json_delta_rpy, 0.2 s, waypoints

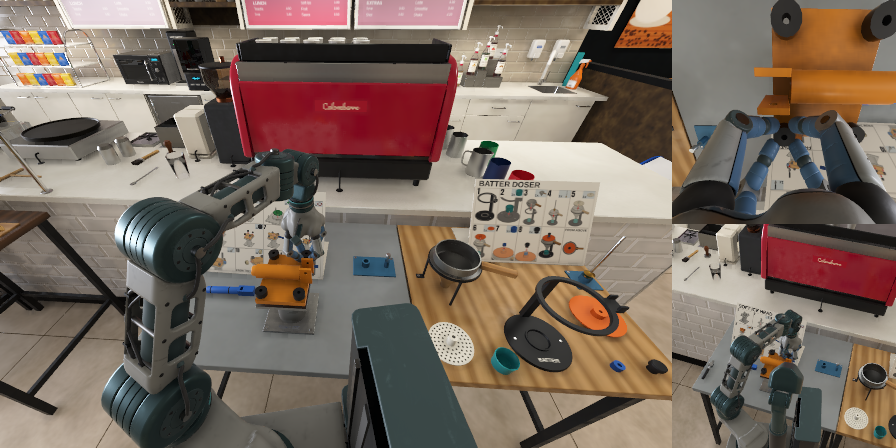R -57 -437 201, 0 0 -100, 57 -82 0, 25, tips 0 -21 157, 22 0 158, 0 22 157, -22 0 157. Base. Head -98 39. Camera -72 79 724, -10 -77 -64, -99 13 0

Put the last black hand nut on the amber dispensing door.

{"arm": {"position": {"x": 0.5, "y": -1.9, "z": -1.4}, "rotation": {"roll": 0.0, "pitch": 0.0, "yaw": 0.1}, "grip": 0.21, "thumb": {"thumb_x": 0.0, "thumb_y": -5.5, "thumb_z": -0.1}, "index": {"index_x": 5.5, "index_y": 0.0, "index_z": -0.1}, "middle": {"middle_x": 0.0, "middle_y": 5.4, "middle_z": -0.1}, "ring": {"ring_x": -5.5, "ring_y": 0.0, "ring_z": 0.0}}}
